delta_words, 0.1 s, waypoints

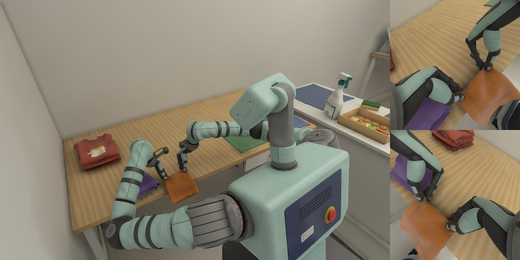R -81 702 754, -1 86 -51, -60 40 69, 0, tips 14 31 105, 18 42 106, 5 43 104. L -157 702 711, 44 86 -26, 26 -40 -88, 0, tips 13 -30 105, 18 -42 105, 2 -42 103. Base. Camera 1523, -2 55 84, 100 4 0

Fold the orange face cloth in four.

R left 34 down 7 away 58 tipaway 0t503536480i496475486m499491495 L left 33 down 8 away 58 tipaway 0t505464480i496523487m502507495 B500500500
